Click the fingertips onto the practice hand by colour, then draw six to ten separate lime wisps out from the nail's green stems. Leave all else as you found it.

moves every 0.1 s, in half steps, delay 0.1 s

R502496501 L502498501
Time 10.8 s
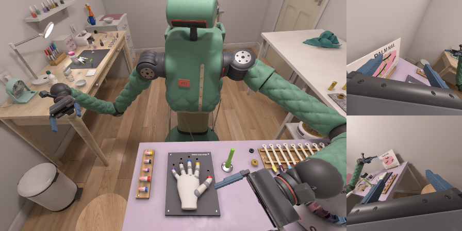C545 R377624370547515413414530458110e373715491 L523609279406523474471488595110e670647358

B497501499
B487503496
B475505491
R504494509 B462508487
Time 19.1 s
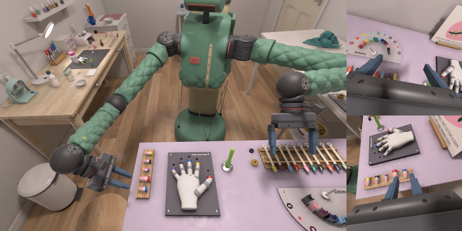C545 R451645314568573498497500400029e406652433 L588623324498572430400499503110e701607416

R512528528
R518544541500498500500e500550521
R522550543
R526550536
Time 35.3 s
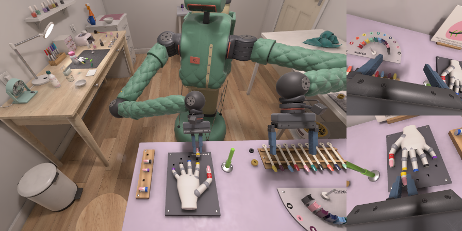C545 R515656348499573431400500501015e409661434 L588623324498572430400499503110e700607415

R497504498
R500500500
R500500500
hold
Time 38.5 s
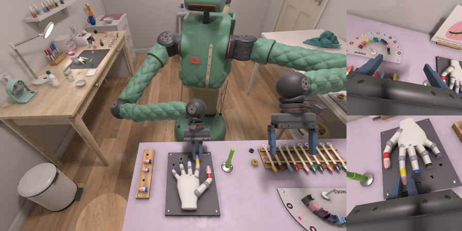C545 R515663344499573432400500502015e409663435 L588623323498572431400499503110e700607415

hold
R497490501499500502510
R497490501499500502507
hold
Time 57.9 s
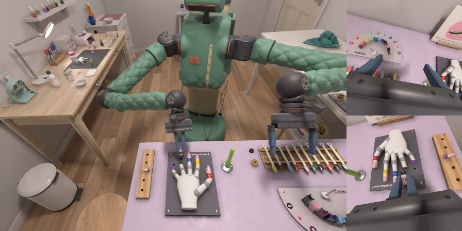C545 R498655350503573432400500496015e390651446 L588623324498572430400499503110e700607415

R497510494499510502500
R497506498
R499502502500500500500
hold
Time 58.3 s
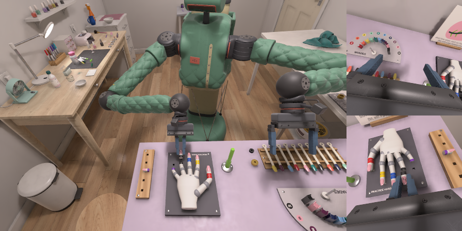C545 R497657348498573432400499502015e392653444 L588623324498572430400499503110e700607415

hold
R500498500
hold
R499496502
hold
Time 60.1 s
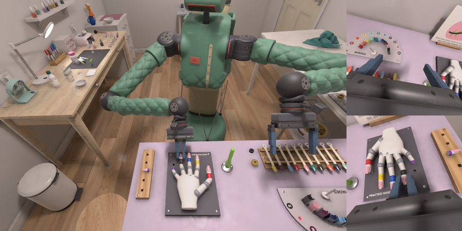C545 R497660346499573431400501502015e393654444 L588622324498572430400499503110e700607415

R498508503
R498514503
R500520504
R500522504
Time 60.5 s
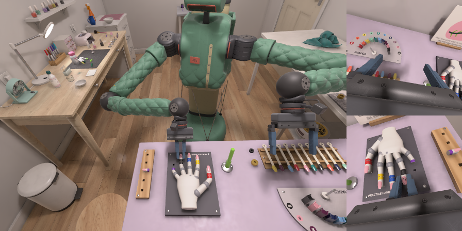C545 R497661346499572430400501502015e393655445 L588622324498572430400499503110e700607415

R499526506
R499530506e504508500
R499530506
hold
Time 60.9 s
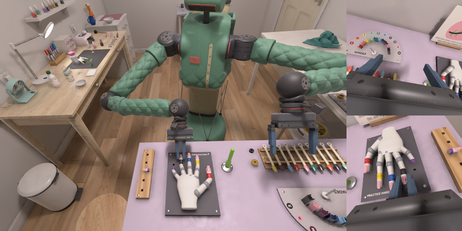C545 R497662346499571429400501502015e392656445 L588623324497572430400499503110e700607415

R498518503
R499504502
R499496502
R499490502
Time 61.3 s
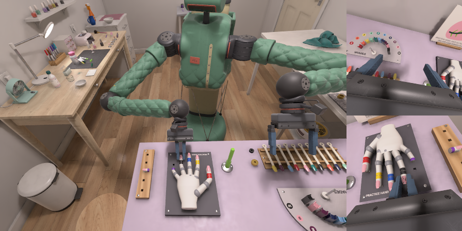C545 R497663346499572431400501502015e392656445 L588623324498572431400499503110e700607415

hold
hold
R497490501499500502510
R497490501499500502507
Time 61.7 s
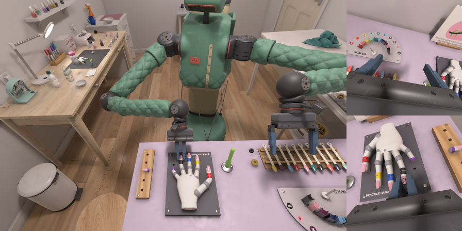C545 R497663346499573432400501502015e393655445 L588623324498572430400499503110e700607415

hold
hold
R500494504
R500484507
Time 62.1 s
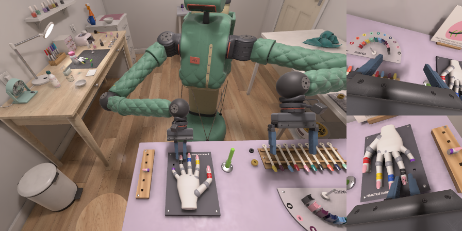C545 R497662346499573432400500502022e393654444 L588622324498572430400499503110e700607415

R493468505500494500500
R480458498500482500500
R468456491501470498500
R463464488501464498500
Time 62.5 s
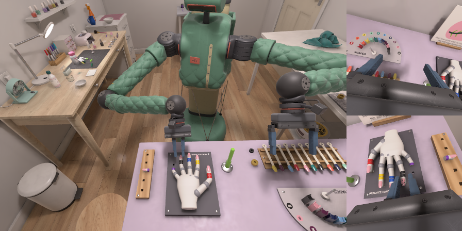C545 R494655345506573432400500491022e388650447 L588623324497572430400499503110e700607415

R463472488498462499500
R465482489498462499500
R467492490500462500500
R467496490500460500500
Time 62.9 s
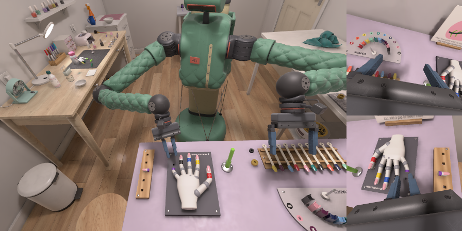C545 R487652342525573437407500464022e381647454 L588622324498572430400499503110e700607415

R466496492500460500500e475488527
R466496492500462500500
R466496492500462500500
R467498493500462500500
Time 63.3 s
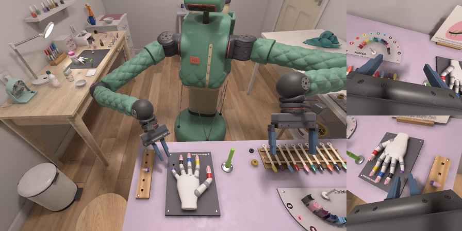C545 R481651340539573445418500442022e377645459 L588622324498572430400499503110e701607415

R465498493500462500500
R466498494500462500500
R465498493500462500500
R466498494500462500500
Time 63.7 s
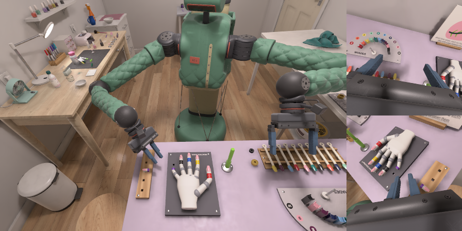C545 R473651338554574459440500420022e375645461 L588623324498572430400499503110e701607416

R465498493500460500500
R465498493500462500500
R465498493498462499500
R462500494498460499500
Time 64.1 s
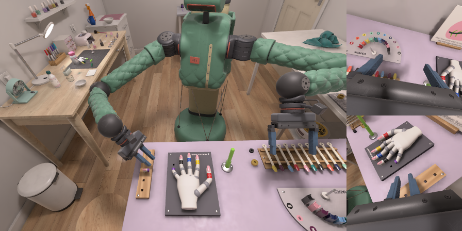C545 R466652336563573475464500407022e377646459 L588623324498572430400499503110e701607416

R461504496500460500500
R459508495500462500500
R465512496500468500500
R471512497500474500500
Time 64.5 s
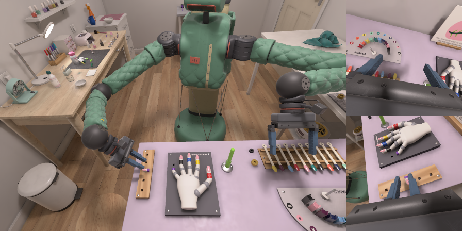C545 R459653335568573491487500401022e379646455 L588623324498572430400499503110e701607416

R482508499500482500500
R489504498
R495500501
hold
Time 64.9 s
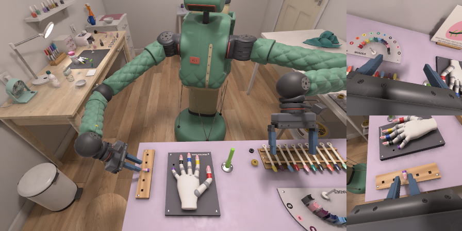C545 R456655334568573499498500400022e382646452 L588623324498572430400499503110e701607416

hold
hold
R509514501
R520530502
R522534501
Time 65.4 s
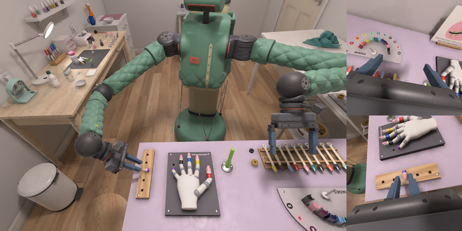C545 R456656334568573498498500400022e382646452 L588623324498572430400499503110e701607416

R518524501499500502500
R511512502
R505504503
hold
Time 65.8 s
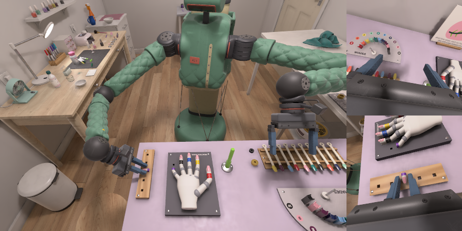C545 R460662334568574498498500400022e383649452 L588623324498572430400499503110e701607416

R499498502500500500478
hold
R499496502
hold
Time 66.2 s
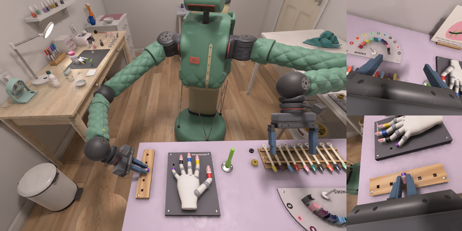C545 R460663334568574498498500400013e383649452 L588623324498572430400499503110e701607416

hold
R499492502
R499484502
R499474502
R501466503500502500500
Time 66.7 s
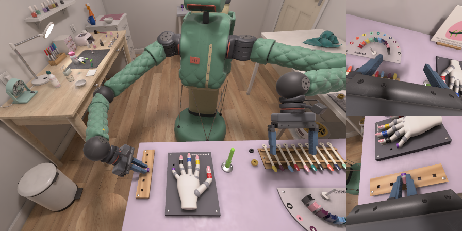C545 R460661334568574498498500400012e383648452 L588623324498572430400499503110e701607416

R502456501501514498500
R503450502501528498500
R510454503500536500500
R517466507498538499500
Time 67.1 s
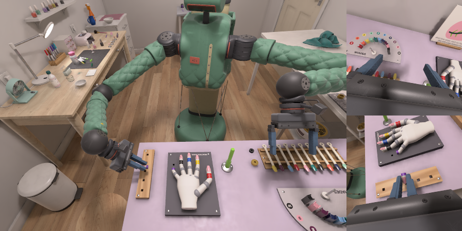C545 R461652334567573490485501401012e380645454 L588623324497572430400499503110e701607416

R525476510498540499500
R526484511500540500500
R530490513500538500500
R533494515498538499500
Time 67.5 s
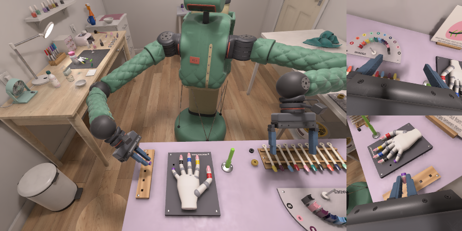C545 R465648335562574474461500408012e377644458 L588622324498572430400499503110e701607416

R532498516498540499500
R532498516500538500500
R532496516500538500500
R532498516500538500500
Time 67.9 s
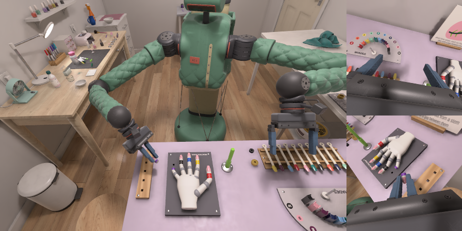C545 R472648338553573457437500422012e374643461 L588623324498572430400499503110e701607416

R530498515500538500500
R532498516500540500500e508496486
R531498518500540500500
R529498517500538500500
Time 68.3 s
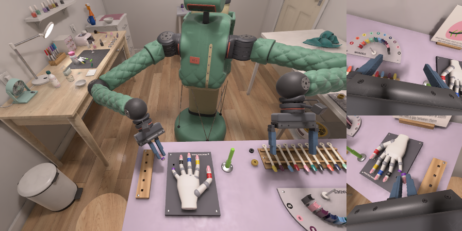C545 R479648341539573444418500443012e375641460 L588623324498572430400499503110e701607416

R531498518500540500500
R529500517500540500500
R527504513500540500500
R523510509500538500500
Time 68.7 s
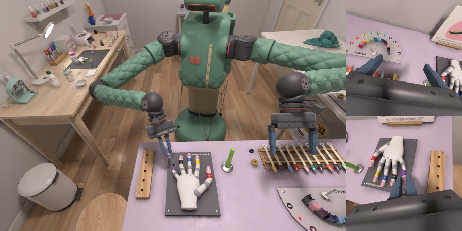C545 R485649344522573436405500468012e378642455 L588623324498572430400499503110e701607415

R516522500498536499500
R508532491498534499500
R501532487500526500500
R497524489500518500500
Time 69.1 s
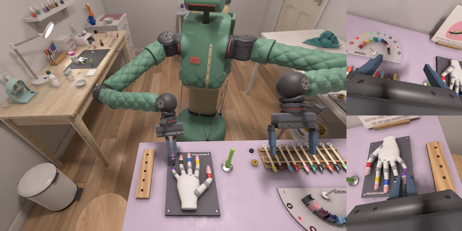C545 R489653344505573432400500493012e385645449 L588623324498572430400499503110e700607415

R498512496500510500500
R498504499
hold
R497500501
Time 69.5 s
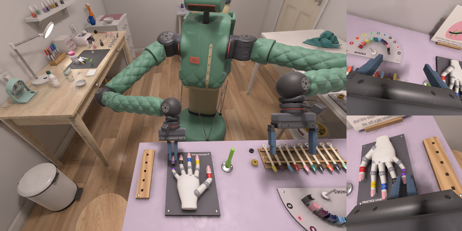C545 R489657342499573432400500502012e388647447 L588623324498572430400499503110e700607415

hold
R499498502
hold
hold
hold
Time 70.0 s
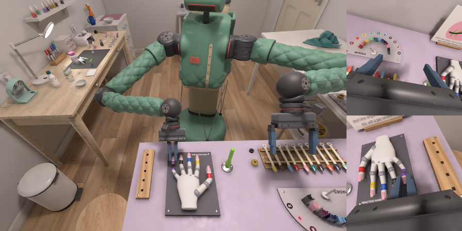C545 R489657342499573432400500502012e388647447 L588623324498572430400499503110e700607415

R499500495500502500500
R498504487501502498500
R498504487501502498500
R500502493
R501502498
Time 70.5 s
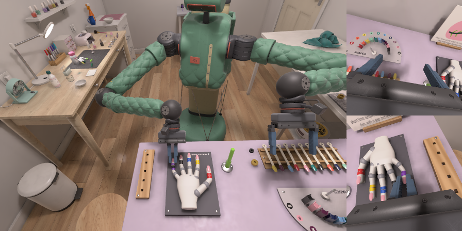C545 R489658339499574432400501503012e389648446 L588623324498572430400499503110e700607415

R499504502
R499506502e500502500
R499506502
hold
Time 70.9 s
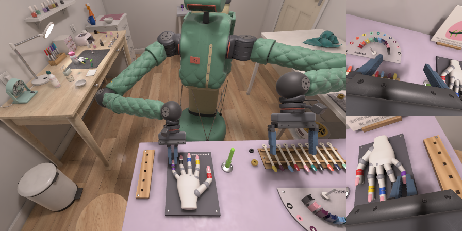C545 R489660339499573432400501503012e389648446 L588623324498572430400499503110e700607415

hold
R498508503
R498514503
R498520503
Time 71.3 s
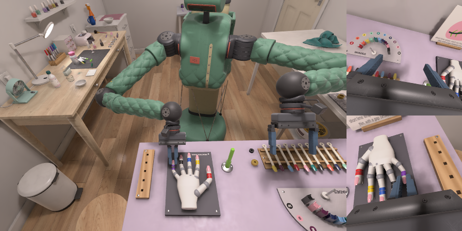C545 R489661339499573432400501503012e388649446 L588623324497572430400499503110e700607415

R497520505
R499524506
R499528506
R499530506
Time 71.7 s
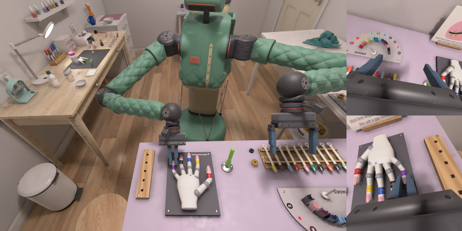C545 R489661339499572430400501503012e388649447 L588622324498572430400499503110e700607415

hold
R498512503
R498506503
R499498502
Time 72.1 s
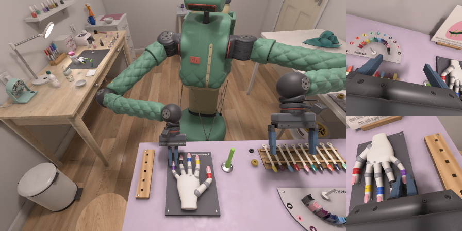C545 R489663339499572431400501503012e388650447 L588623324498572430400499503110e700607415

R499494502
R499492502
hold
hold
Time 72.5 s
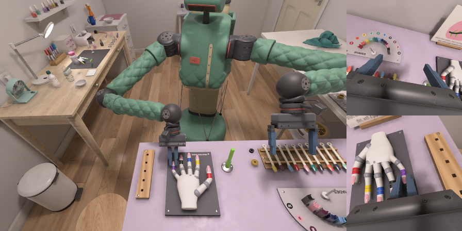C545 R489663339499574432400501503012e389650446 L588623323498572431400499503110e700607415

hold
R497492501497500501510 L484496512500498500460
R498490503497500501507 L466494522501498498460
R497482505 L445494531503500499460
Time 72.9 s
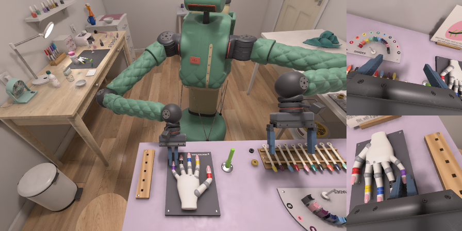C545 R489663339499574432400501503012e389649446 L586622325498572431400499502099e700607415

R497472510500498500500 L434492538503500499460
R494464510500486500500 L421492544503500499466e448490449
R490456510498474499526 L414492549504500500500e442488445
R485460510498466499500 L407498553504500500500e432486442
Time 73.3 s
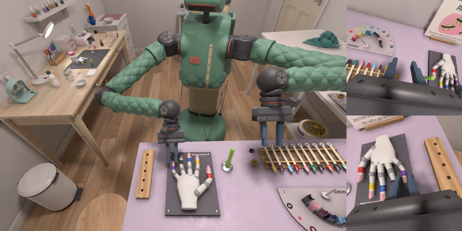C545 R488656340505573432400501494019e385646448 L570621334498574432400500502036e689604404

R488470509498462499500 L406508554504500500500
R488480509498460499500 L410528552505500499500
R488486509498460499500 L418546545505500499500
R487494511500460500500 L432566534504500500500
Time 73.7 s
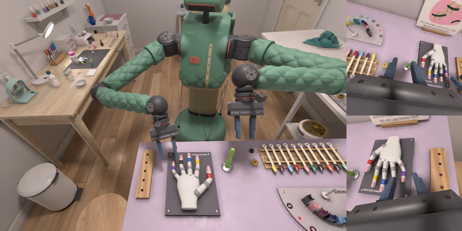C545 R486652342521573434405501470045e380644453 L553625343499576435400500502036e679603396

R487496511500462500500 L450574522504500500500e455532469
R489496512498462499500 L473576507e473532482
R489496512499462497500e483498522 L490564494
R489496512499460497500 L498550492
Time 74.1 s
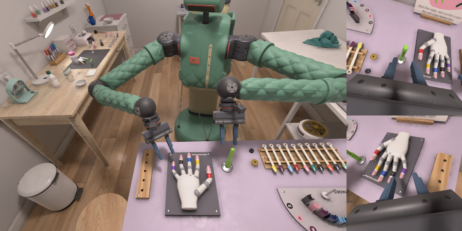C545 R483652344538572442416501445045e375643460 L545641346499577437400500502036e670608390

R489494512498460499500 L500532493
R486498513498462499500 L499518497
R488498514500462500500 L501506498
R486498513500462500500
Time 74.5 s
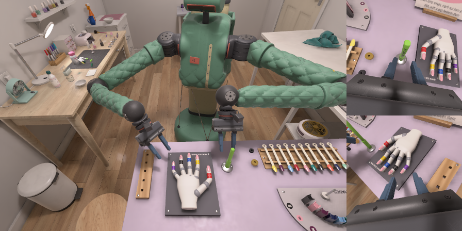C545 R480651346553571455435501424045e372642464 L544647344499577437400500502036e670612390

R488498514498462499500
R485498514498462499500
R487500515500462500500
R485500514500460500500
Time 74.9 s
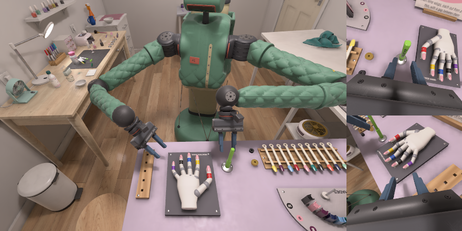C545 R477651348564571470457500410045e372644465 L544648344499577437400500502036e670612390

R485502514498462499500 L499498502
R489502512498468499500
R492500509500478500500
R494498506500488500500 L501496503
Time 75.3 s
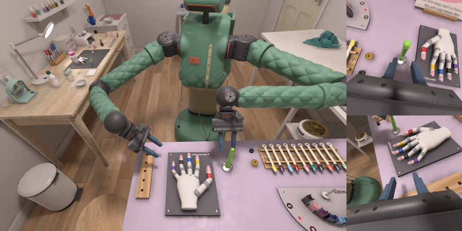C545 R475652350570571486481500402045e374646463 L544648344499577437400500502036e670612390

R495498504
hold
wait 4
L502498501
hold
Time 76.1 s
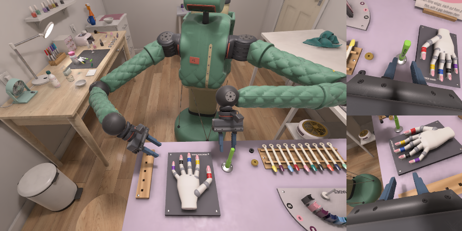C545 R474653351570571489484500401045e374646463 L545648344499577437400500502036e670612390

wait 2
L504502489
L505508475
L506514466
L507514465
